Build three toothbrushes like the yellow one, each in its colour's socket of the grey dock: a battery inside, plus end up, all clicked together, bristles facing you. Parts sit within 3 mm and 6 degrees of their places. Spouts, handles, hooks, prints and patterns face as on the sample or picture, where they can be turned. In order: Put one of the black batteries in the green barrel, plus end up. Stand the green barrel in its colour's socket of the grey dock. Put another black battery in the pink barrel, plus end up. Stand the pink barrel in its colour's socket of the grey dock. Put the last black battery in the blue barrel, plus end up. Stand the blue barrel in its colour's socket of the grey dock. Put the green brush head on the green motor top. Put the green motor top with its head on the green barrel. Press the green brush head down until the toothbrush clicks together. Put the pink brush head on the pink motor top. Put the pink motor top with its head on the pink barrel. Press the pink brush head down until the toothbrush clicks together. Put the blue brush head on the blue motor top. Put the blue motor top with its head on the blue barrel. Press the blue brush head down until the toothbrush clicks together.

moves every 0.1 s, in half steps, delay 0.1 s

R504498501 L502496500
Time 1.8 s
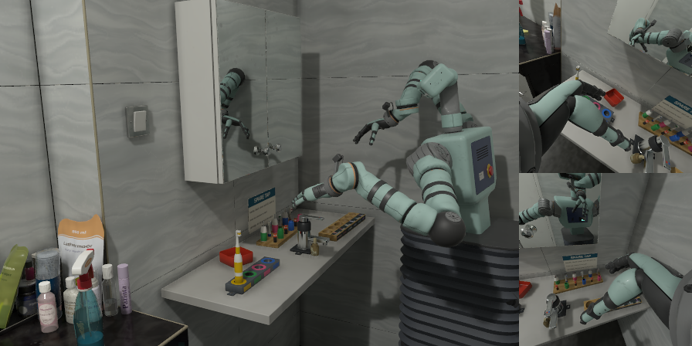C511 R596559695443579476462500592081t513490603i518589604m503590605e671496737 L536593614493548587595476521081t513510603i518411604m503411605e617596541

R503496494498500500500 L504502497502500498500
R500496484494498499500 L509508493503498496500
R496494467486496498500 L516520486505496491500
R494492453480494497500 L523534479510494485500
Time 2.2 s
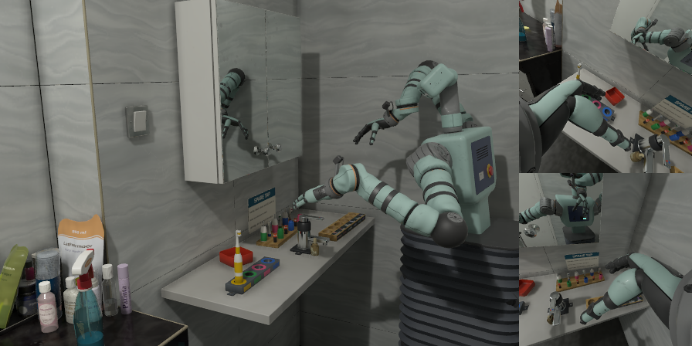C511 R595559691444578471461505592081t513490603i518589604m503590605e669496737 L537595613493547588593471522081t513510603i518411604m503411605e620597541

R495486445474492497500 L528540473513492481500
R497480443469492494500 L532540474514492482500
R499474449467492494500e473530525 L529532482512494485500
R499470460467494494500e474534531 L520520488507496491500
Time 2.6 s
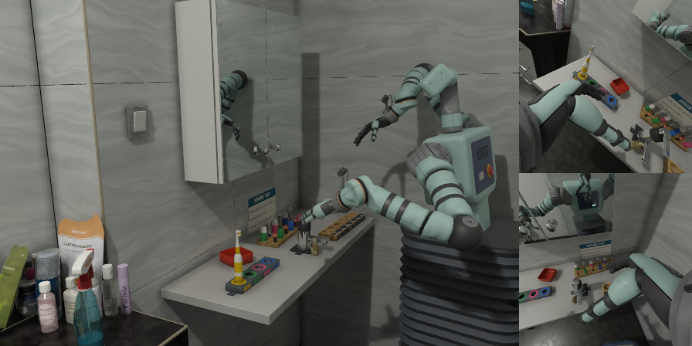C511 R594554677450571450456529585081t513490603i518589604m503590605e664500740 L544605607494538592587457524081t513510603i518411604m503411605e631600542

R500470472469496494500e482528528 L511510495503498494500
R501470478471498494500 L506502499
R502474484476498495500
R503482490484498498500
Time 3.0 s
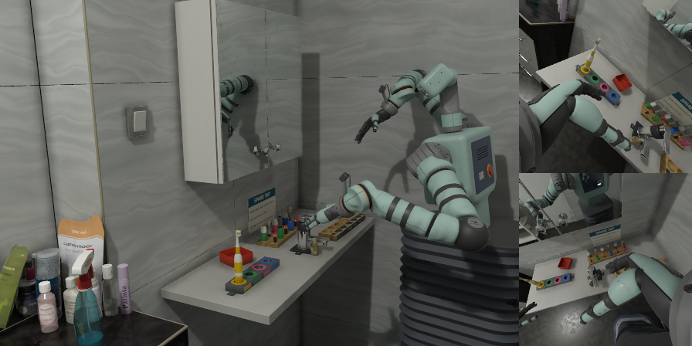C511 R594549672454562436457547577081t513490603i518589604m503590605e661505745 L544606607494537593586455524081t513510603i518411604m503411605e633601543

R504490497492500499500
hold
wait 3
R504496501
R506494501 L504494501
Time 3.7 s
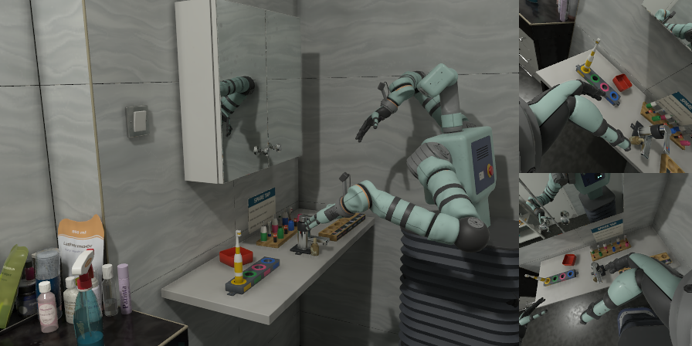C511 R594548672454560435457549576081t513490603i518589604m503590605e661506746 L544606607494537593586455524081t513510603i518411604m503411605e633601543

hold
hold
L504496501
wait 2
B501505505
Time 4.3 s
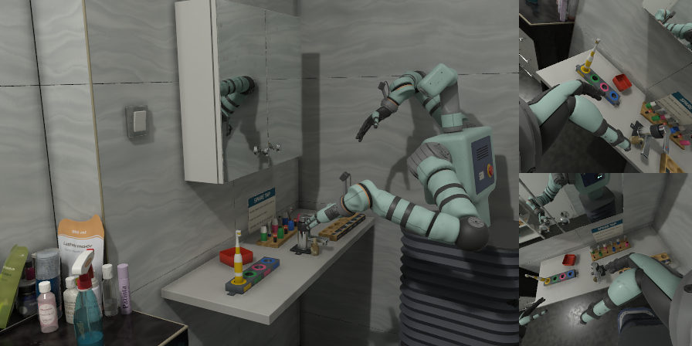C511 R594548672454560435457549576081t513490603i518589604m503590605e661506746 L545605607494537593586455524081t513510603i518411604m503411605e633600543

B503513513
B505522522
B507531530
B509539538
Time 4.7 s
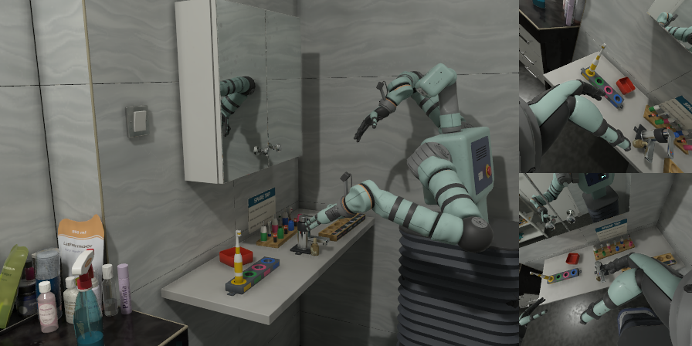C511 R589548665457560433453549573081t513490603i518589604m503590605e648506739 L542605597489538592585455528081t513510603i518411604m503411605e632600535

B510547545
B511553552
L501498496502500500500 B512558557
L503498496 B513562561
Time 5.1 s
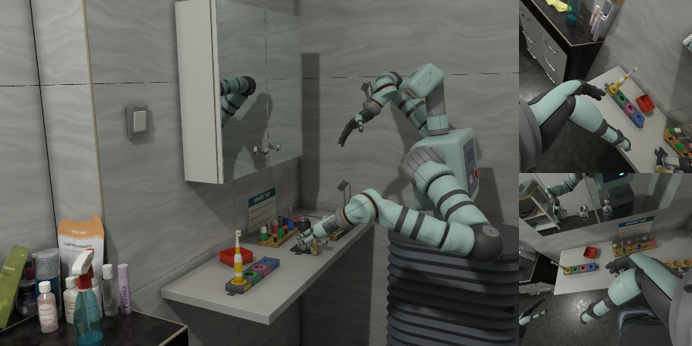C511 R570548638467560427443549566081t513490603i518589604m503590605e617506719 L533605564476537590580455540081t513510603i518411604m503411605e633600515

B513565564
B513567565
B513568565
B513566565
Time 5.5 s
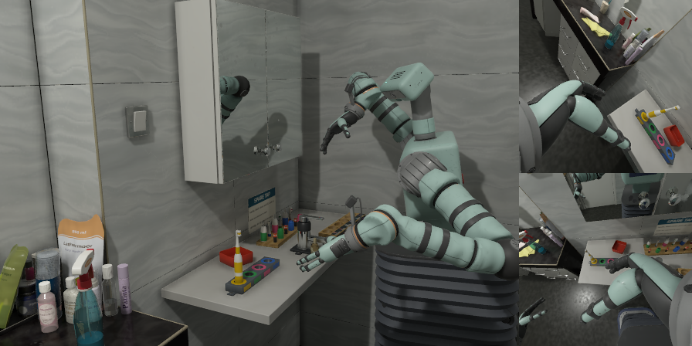C511 R552548598482560422431549554081t513490603i518589604m503590605e582506686 L530605519459537584571455555081t513510603i518411604m503411605e638601489

B512563562
B512560558
B511555554
B510549548
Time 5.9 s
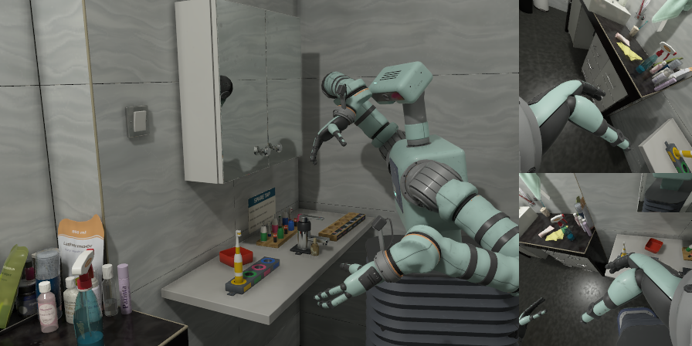C511 R543548557497561420423549540081t513490603i518589604m503590605e557506652 L536605475444537575559455567081t513510603i518411604m503411605e647600468

B509542541
B508534534
B506526526
B504517516
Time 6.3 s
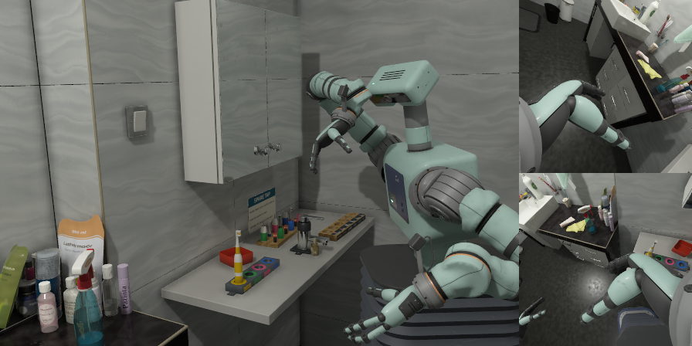C511 R541548530506561421418549531081t513490603i518589604m503590605e545506630 L544606449436536567551455573081t513510603i518411604m503411605e654600456

B501508507
hold
hold
hold
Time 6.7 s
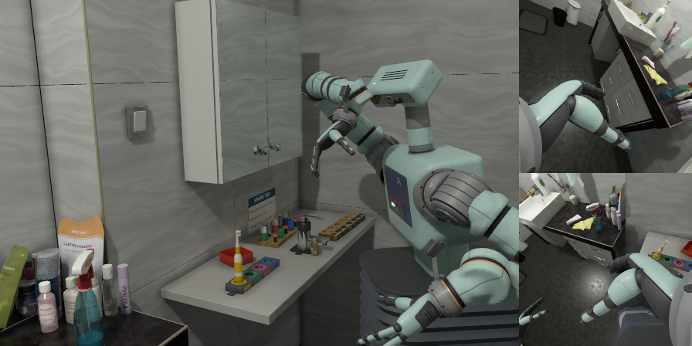C511 R541548527508560421418549529081t513490603i518589604m503590605e544506627 L546605445434537566550455574081t513510603i518411604m503411605e655600454

hold
hold
hold
hold
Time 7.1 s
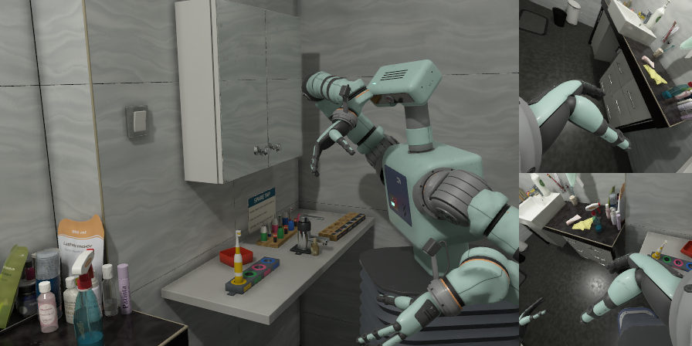C511 R541548526508561421418549529081t513490603i518589604m503590605e544506626 L546606444434537566549455574081t513510603i518411604m503411605e655601454

hold
hold
hold
R504488501e498496498 L502488500e512462487
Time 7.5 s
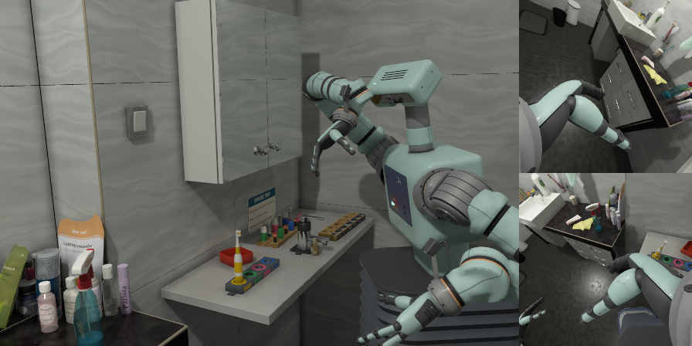C511 R541548526508560421418549529081t513490603i518589604m503590605e544506626 L546605445434537566549455574081t513510603i518411604m503411605e655601454

R506470501500500502500e500484498 L504470501500500502500e523410475
R508456503e502472498 L506456503e524386469
R507450505e502468500 L505448505e516388470
R501450504e502466500 L502448502e508396471
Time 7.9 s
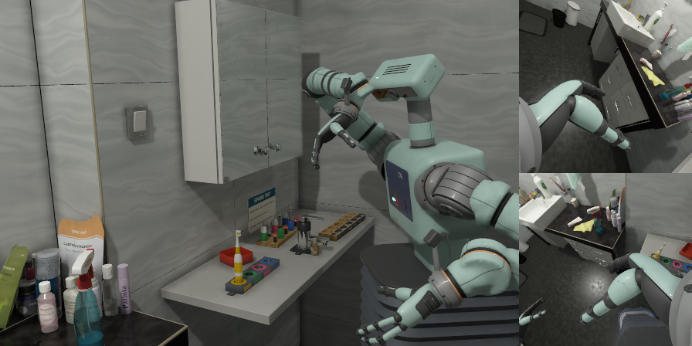C511 R542541526507560421417548529081t513490603i518589604m503590605e544500626 L546598445434536566550455574081t513510603i518411604m503411605e660578448

R498458502e502468500 L500458502e503410476
R496474501500500498500e498474500 L500474502e500426482
R496490501e494490499 L500490502500500498500e498452488
R498498502 Le497480494
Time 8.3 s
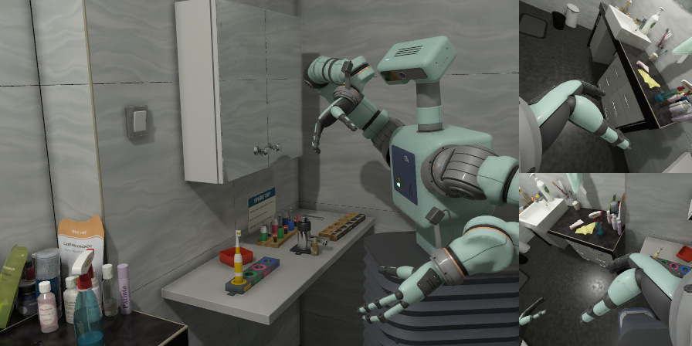C511 R541533526508561421418549529081t513490603i518589604m503590605e544495626 L546591445434536566550455574081t513510603i518411604m503411605e660562444

L500498502
hold
hold
hold
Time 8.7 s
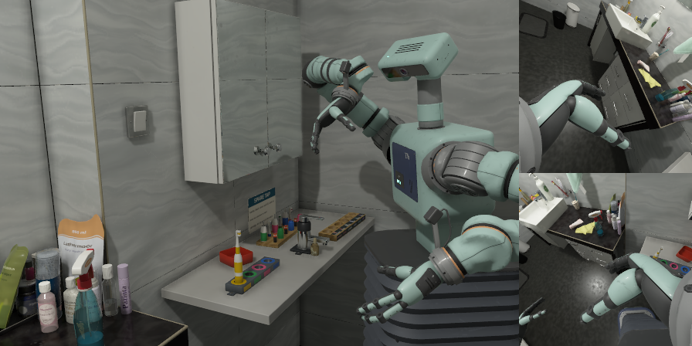C511 R541534526508561421418549529081t513490603i518589604m503590605e544496626 L546591445435537566550455574081t513510603i518411604m503411605e660562443

R506498503500498498500
R512504500501496494500e500500498
R519514494499494490500e501498496
R527522491500490486500e499498494
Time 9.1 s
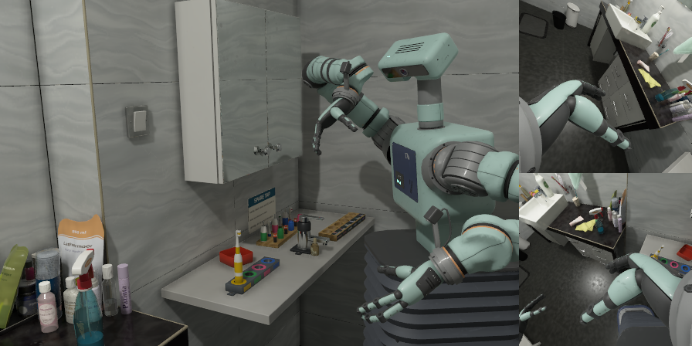C511 R544536525514560421420554526081t513490603i518589604m503590605e544496626 L546591445435537566550455574081t513510603i518411604m503411605e660562444

R536526491501486480500e499500492
R546528488500484472500e499500492
R552530485496482465500e497502490
R557528481491484461500e497500490
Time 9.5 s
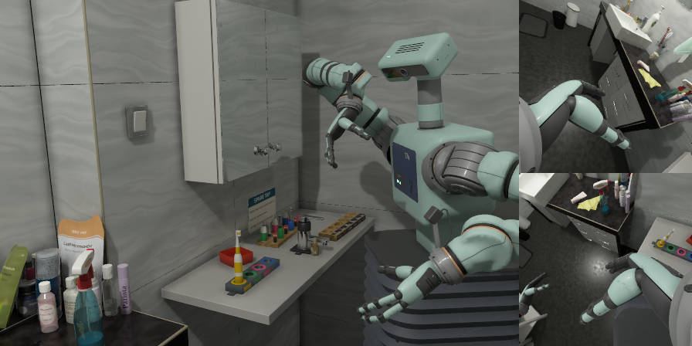C511 R553542522533555423429568517081t513490603i518589604m503590605e544496624 L546591445435537566550455574081t513510603i518411604m503411605e660562444

R559524480488486456500e498502488
R557516477484492452500e498502486
R550508472480498449500e498502486
R539500467477506447500e498502484
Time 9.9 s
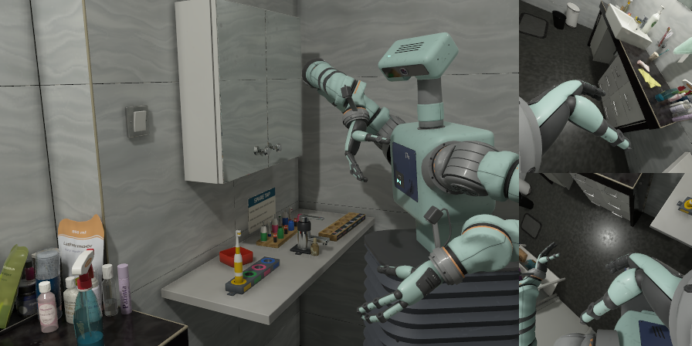C511 R566546516553530421456590504081t513490603i518589604m503590605e543495621 L546591445435537566550455574081t513510603i518411604m503411605e660562444

R519494462473518446500e496504483
R493490461470532450500e496504483
R463494463470544454500e496504483
R431502469471556460500e498502482
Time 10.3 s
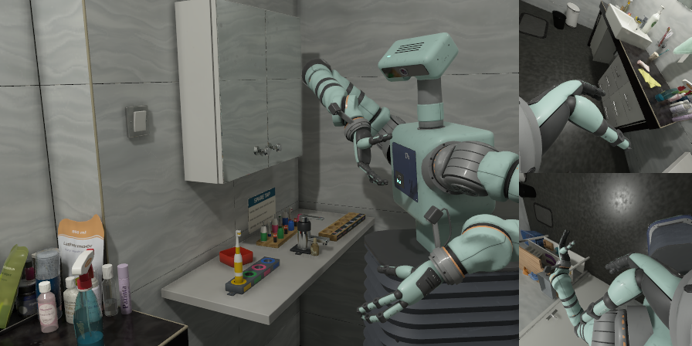C511 R564544506539493408492599489081t513490603i518589604m503590605e543496617 L546591445435537566550455574081t513510603i518411604m503411605e660562444

R400514481476570469500e501500480
R375528502483582478500e501500480
R355548531494590487500e503500478
R348562565506596497500e503498478
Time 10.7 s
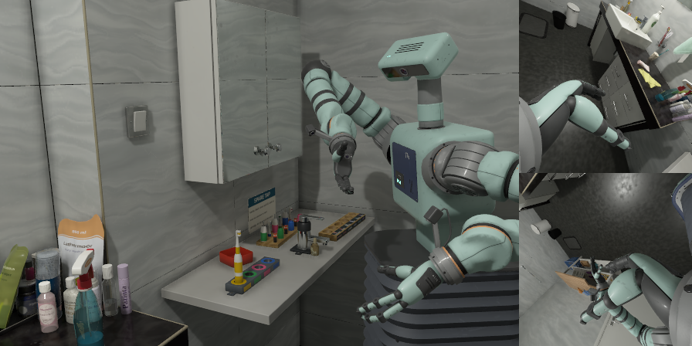C511 R535550506481478404499597478081t513490603i518589604m503590605e542497614 L546591445435537566550455574081t513510603i518411604m503411605e660562444

R354572600517598506500e503498476
R368574632530598514500e505496474
R388568659544596518500e506498472
R418558677556590517500e506498472
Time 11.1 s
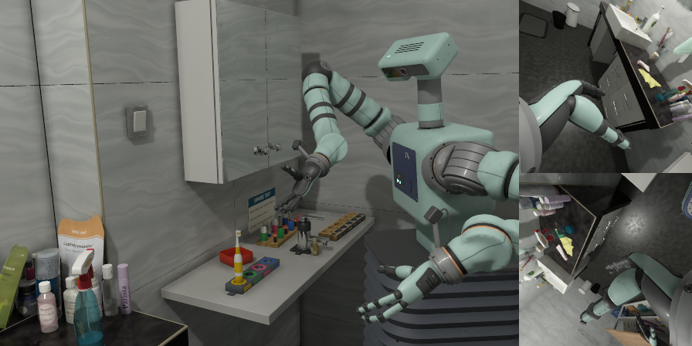C511 R504566534423490436482598505081t513490603i518589604m503590605e542498610 L546591445435537566550455574081t513510603i518411604m503411605e660562444

R448544685564582517500e506500472
R476530682571574513500e504502472
R500512671574568508500e504502472
R516496653576560504500e504502470
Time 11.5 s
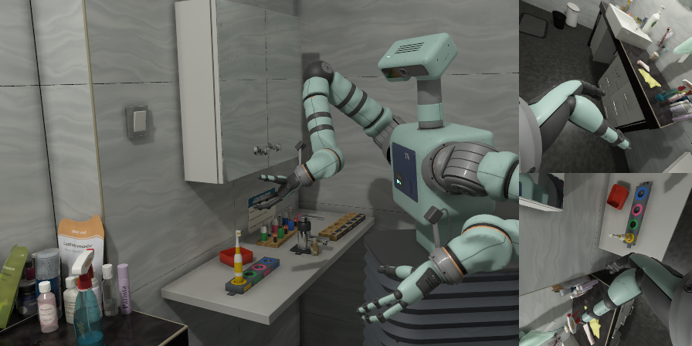C511 R497574574401501483491579561081t513490603i518589604m503590605e543498606 L546591445435537566550455574081t513510603i518411604m503411605e660562444

R528484637577552500500e501506474
R535476618573546495500e501506476
R536470597568540493500e503502478
R534468579560536490500e503504480
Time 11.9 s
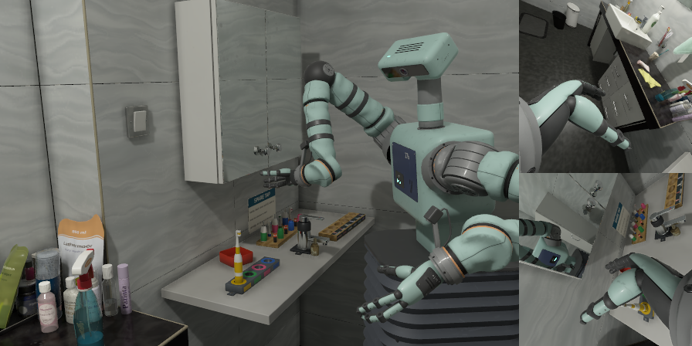C511 R504569603402503521521530593081t513490603i518589604m503590605e543498602 L546591445435537566550455574081t513510603i518411604m503411605e660562444

R532468563554532487500e502504482
R528470548546526486500e502504484
R523474537538520487500e502504486
R518478529532516490500e502504488
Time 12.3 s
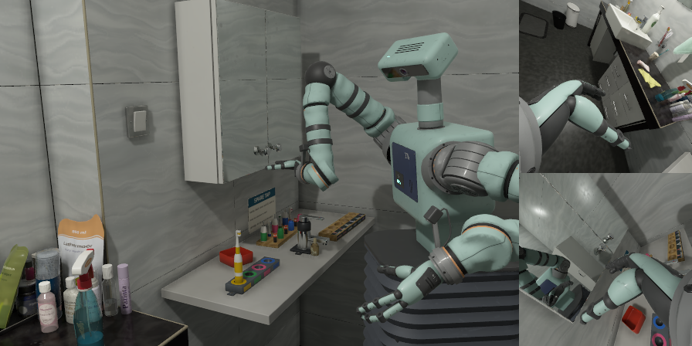C511 R510563613408503539539496592081t513490603i518589604m503590605e544499600 L546591445435537566550455574081t513510603i518411604m503411605e660562444

R515484522523514491500e501504490
R510490513515510494500e501502492
R507492509508506497500e501502494
hold
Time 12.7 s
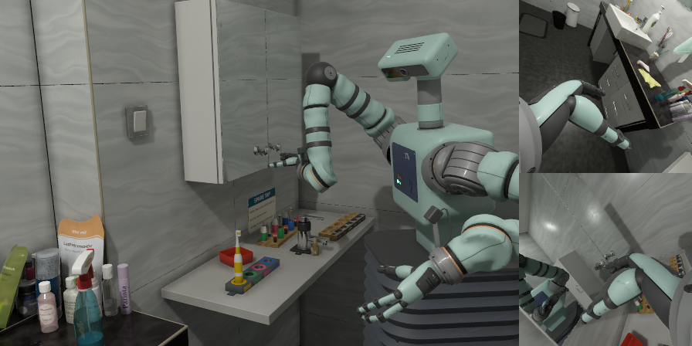C511 R512562615411503545544485589081t513490603i518589604m503590605e544499599 L546591445435537566550455574081t513510603i518411604m503411605e660562444

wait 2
Rm500498500
Ri498500500m500484499
Ri497500500m500463488
Ri496500500m501453468
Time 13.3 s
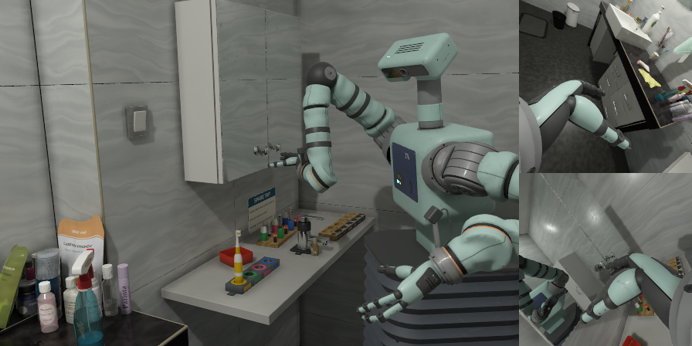C511 R512562615411503545544485589073t513490603i516589604m503562599e544499599 L546591445435537566550455574081t513510603i518411604m503411605e660562444

Ri497500500m502465463
hold
Ri499500500m501496488
Rm500499494
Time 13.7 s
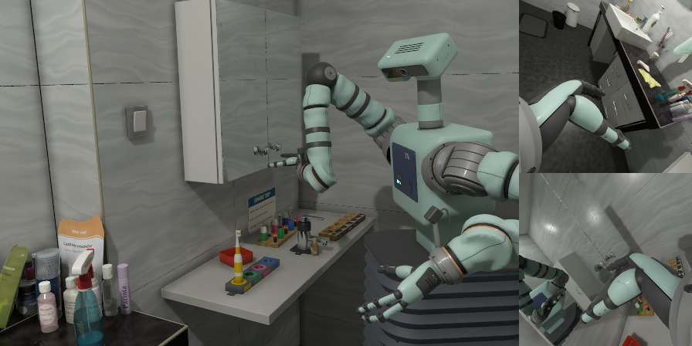C511 R512562615411503545544485589061t513489603i513589604m505537567e544499599 L546591445435537566550455574081t513510603i518411604m503411605e660562444

Rm500500496
R502502500498498500500
R503514492490496503500
R505536478477492505500e479524509
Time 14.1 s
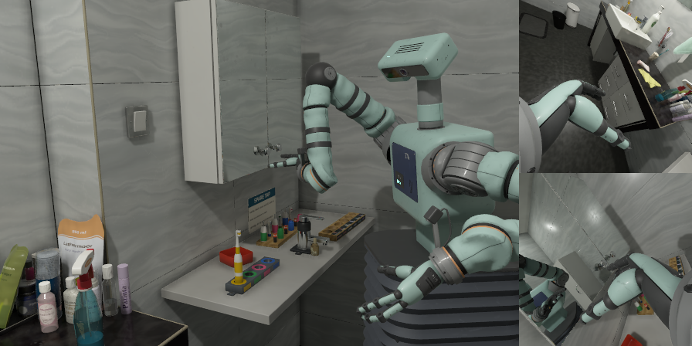C511 R512563614410504543543488590061t513489603i513589604m505537563e543500599 L546591445435537566550455574081t513510603i518411604m503411605e660562444

R507562463461488507500e465540520
R513582449442486509500e455556532
R523596434424490510500e450572540
R530598421405500514500e449588550
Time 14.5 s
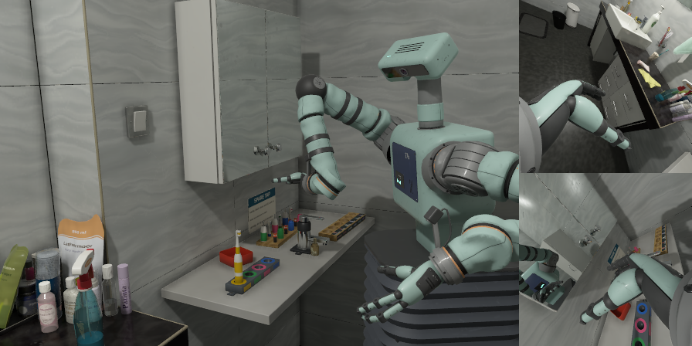C511 R514581602406513532535529589061t513489603i513589604m505537563e534512605 L546591445435537566550455574081t513510603i518411604m503411605e660562444

R538594412391516516500e452600556
R542580409381536517500e459616567
R538562408375558514500e470628575
R525540417371578511500e485632585
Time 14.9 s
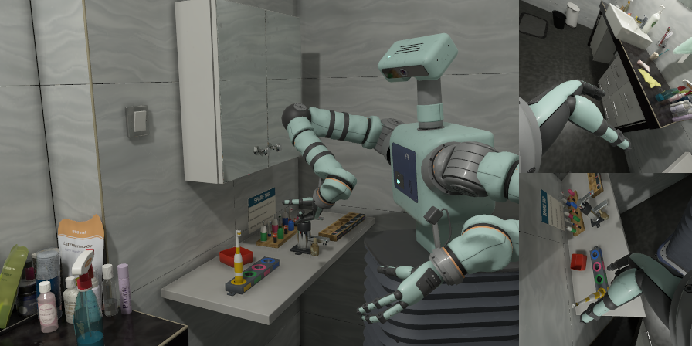C511 R523601580416535541542590511061t513489603i513589604m505537563e526536618 L546591445435537566550455574081t513510603i518411604m503411605e660562444

R507522432376596508500e500636589
R486506452385610503500e517634589
R465494477395618498500e533626585
R447490503408622496500e546616583
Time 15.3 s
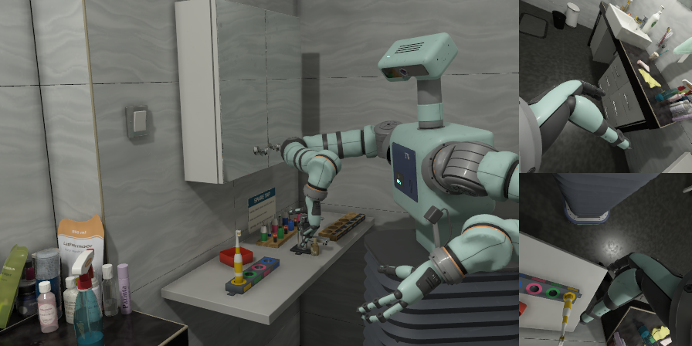C511 R521603571452570552514565425061t513489603i513589604m505537563e528563636 L546591445435537566550455574081t513510603i518411604m503411605e660562444

R438492528420618496500e555602576
R435494548432610495500e560586568
R440496561446596495500e559568558
R448498562458580497500e553552545
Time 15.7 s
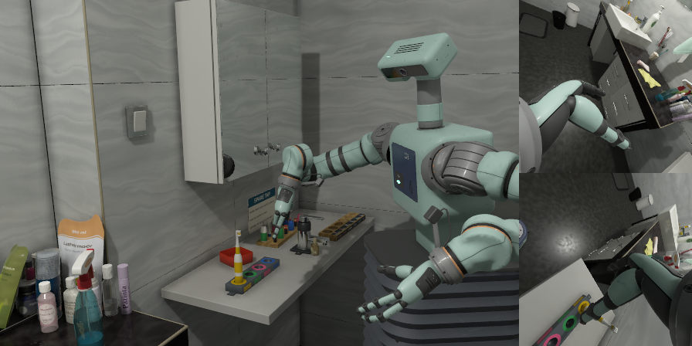C511 R507603581496596528440520423061t513489603i513589604m505537563e540582651 L546591445435537566550455574081t513510603i518411604m503411605e660562444

R460500555470562498500e542538534
R474500541482540500500e529526522
R489498523492520501500
hold
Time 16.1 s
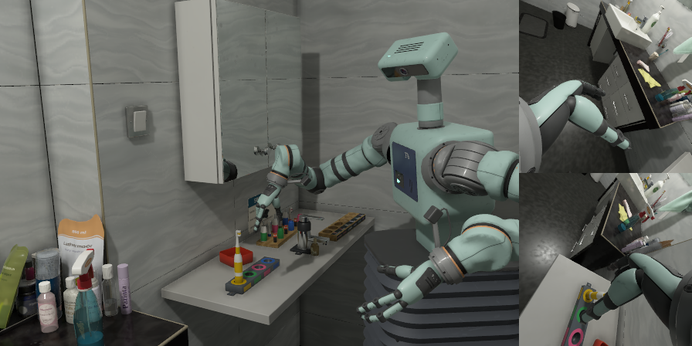C511 R503604587503599516422512438061t513489603i513589604m505537563e547587656 L546591445435537566550455574081t513510603i518411604m503411605e660562443

R502498502500502502500
hold
hold
R504498515498504500500t500505501i500495501
